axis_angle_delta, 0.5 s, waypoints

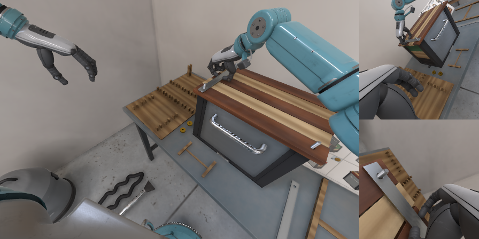R 667 38 273, 21 -12 -97, 42 91 -2, 11, tips 18 29 107, 18 64 108, 6 45 63. L 402 439 340, 0 0 -100, -64 77 0, 60, tips 15 -10 124, 24 -84 125, 7 -84 125. Base. Head 20 49. Camera 171 27 559, 62 23 -75, 35 -94 0

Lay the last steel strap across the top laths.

right position: 0.0 0.0 0.2; gripper: 1.9; thumb: -0.1 -0.6 0.0; index: -0.1 0.7 0.0; middle: 0.0 -0.2 0.8
left position: 0.0 0.0 0.0; gripper: 6.0; thumb: 0.0 0.1 0.0; index: 0.0 0.0 0.0; middle: 0.0 0.0 0.0
base: 0.0 0.0 0.0
head: -0.1 0.0
